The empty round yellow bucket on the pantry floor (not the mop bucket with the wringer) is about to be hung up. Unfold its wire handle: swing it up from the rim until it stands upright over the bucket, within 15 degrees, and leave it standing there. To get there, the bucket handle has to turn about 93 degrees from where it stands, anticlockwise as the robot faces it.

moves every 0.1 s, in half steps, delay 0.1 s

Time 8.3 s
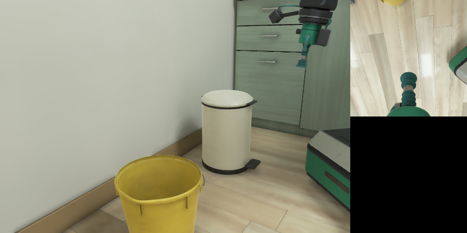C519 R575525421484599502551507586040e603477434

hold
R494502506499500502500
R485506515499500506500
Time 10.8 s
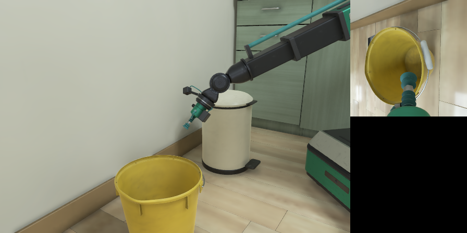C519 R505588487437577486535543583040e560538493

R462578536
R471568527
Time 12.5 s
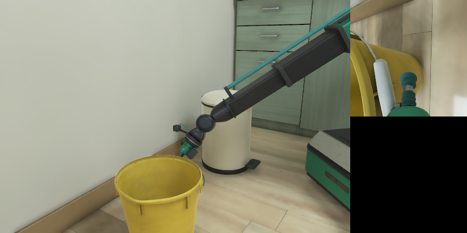C519 R496626493438577487535542583040e547575500

R493490480
R497476489
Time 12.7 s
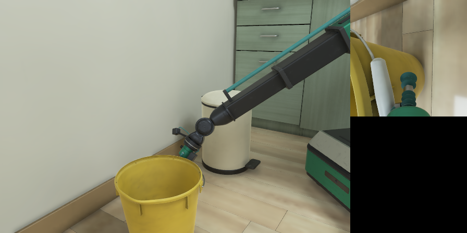C519 R495627491438577487535542583040e546576498

R499468497
R501462498
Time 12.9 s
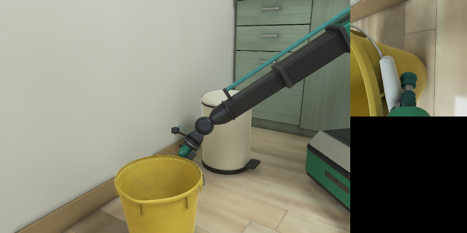C519 R494625490438577487535542583040e546574496

R499458497
R497450494
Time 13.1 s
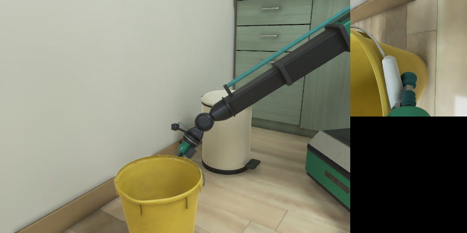C519 R494621490438577487535542583040e546571496

R497444489
R494440483
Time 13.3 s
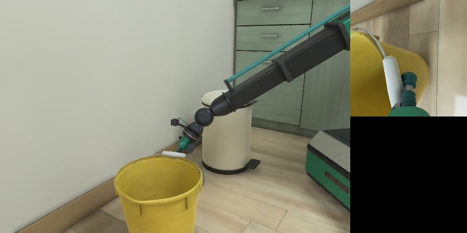C519 R494616489438577487535542583040e546566496

R489432474500502500500
R485434465503502499500
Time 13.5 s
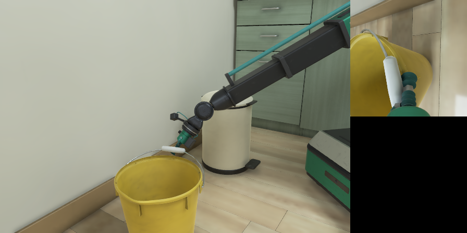C519 R494609487438577487535543583040e546560494

R483436456503502499500
R479444447503502499500
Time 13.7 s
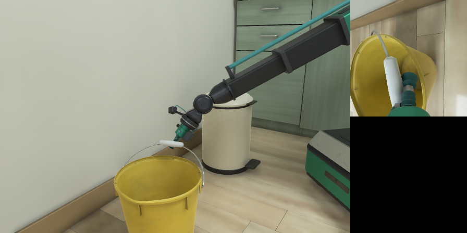C519 R492602484438578488536542583040e544553491

R474448440503502499500
R473460437503502499500
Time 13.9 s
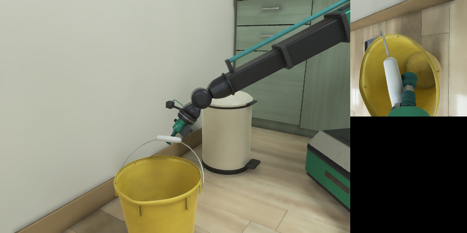C519 R490595478438578489537541584040e543547485

R472468434503502499500
R475480441503502499500
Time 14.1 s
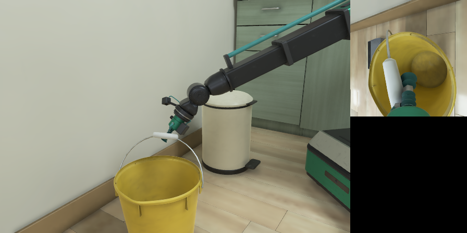C519 R487591471438578491538540584040e540543478

R477486446
R481492455
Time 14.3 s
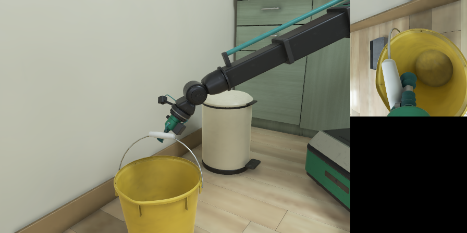C519 R484588465439579492538539584040e537541472

R484498466
R488500475
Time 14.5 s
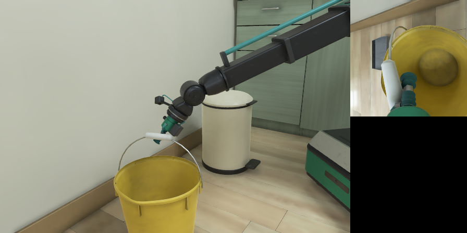C519 R482587460439579492539538584040e535540467

R492500482
R496500491
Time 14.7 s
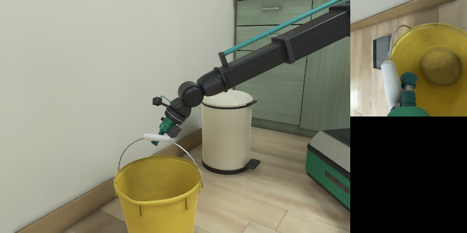C519 R481587457439579492539539584040e533540465

hold
hold
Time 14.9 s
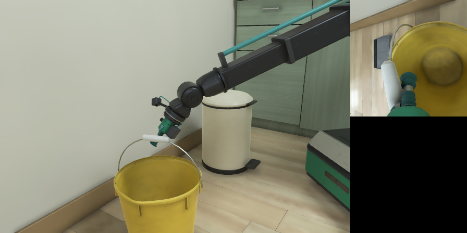C519 R480587455439579492539539584040e533540464

R504502509
R512502520
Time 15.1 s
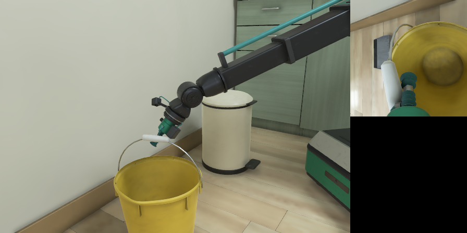C519 R480587455439579492539539584040e533540464

R520490525
R531474526
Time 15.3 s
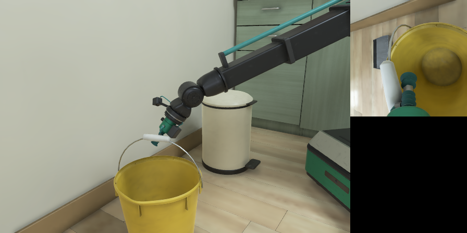C519 R481587458439579492539539584040e534540466

R542454519
R550436514499500502500
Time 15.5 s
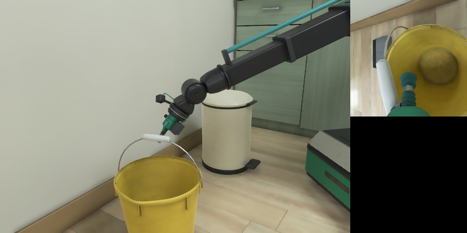C519 R485585460439579492539539584040e537538468

R552422508498498504500
R551422507496498503500
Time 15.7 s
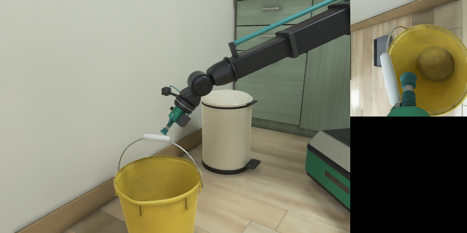C519 R490578462438578492538539584040e543532470

R545424504496498503500
R539432503
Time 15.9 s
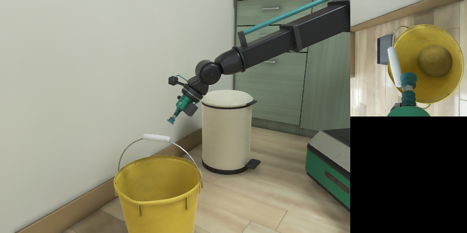C519 R496569462437577490537541584040e549524471

R528450504
R517468502
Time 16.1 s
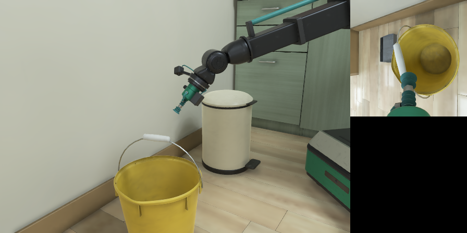C519 R500562463437577489536542583040e554518472

R508486502
hold
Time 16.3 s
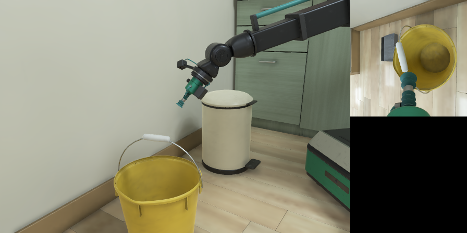C519 R502558463437577489536541583040e556514473

R500500500
hold
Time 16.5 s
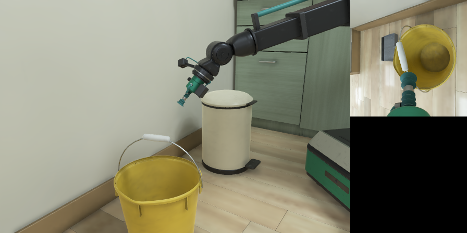C519 R502558463437577489536541583040e557514473

hold
hold
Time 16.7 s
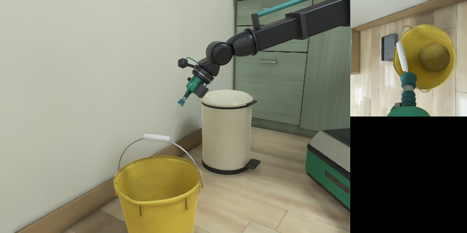C519 R502558463437577489536542583040e557514473

hold
hold
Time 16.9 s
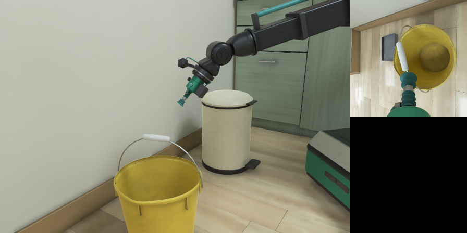C519 R502558463437577489536542583040e557514473

hold
hold
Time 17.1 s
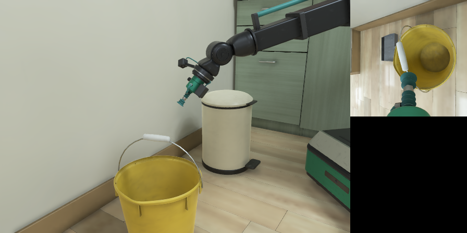C519 R502558463437577489536542583040e557514473

done
